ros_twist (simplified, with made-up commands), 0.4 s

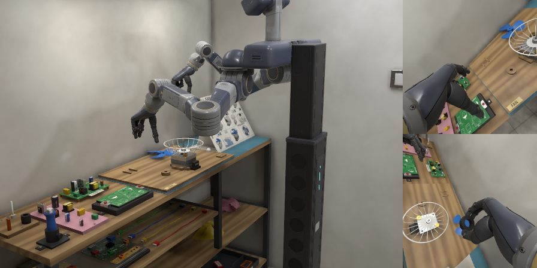R 495 -31 1144, -2 0 -100, 78 63 -2, 34, tips 15 22 124, 24 71 125, 7 71 125, -10 43 56, -22 41 51. L 409 335 1040, 0 -1 -100, -98 22 0, 96, tips 15 12 123, 24 -106 124, 6 -106 125, -10 -40 66, -21 -39 59. Base. Camera -680 1646 1476, 52 -82 -24, -84 -53 -2

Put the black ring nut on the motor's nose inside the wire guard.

right_twist: {linear: {x: -0.106, y: 0.144, z: -0.020}, angular: {x: 0.00, y: 0.00, z: 0.71}}
right_gripper: {position: 0.020}
right_thumb: {thumb_x: 0.000, thumb_y: 0.000, thumb_z: 0.000}
right_index: {index_x: 0.000, index_y: 0.000, index_z: 0.000}
right_middle: {middle_x: 0.000, middle_y: 0.000, middle_z: 0.000}
right_ring: {ring_x: 0.000, ring_y: 0.000, ring_z: 0.000}
right_little: {little_x: 0.000, little_y: 0.000, little_z: 0.000}
left_twist: {linear: {x: 0.000, y: 0.001, z: 0.000}, angular: {x: 0.00, y: 0.00, z: 0.00}}
left_gripper: {position: 0.096}
left_thumb: {thumb_x: 0.000, thumb_y: 0.000, thumb_z: 0.000}
left_index: {index_x: 0.000, index_y: 0.000, index_z: 0.000}
left_middle: {middle_x: 0.000, middle_y: 0.000, middle_z: 0.000}
left_ring: {ring_x: 0.000, ring_y: 0.000, ring_z: 0.000}
left_little: {little_x: 0.000, little_y: 0.000, little_z: 0.000}
cmd_vel: {linear: {x: 0.000, y: 0.000}, angular: {z: 0.000}}
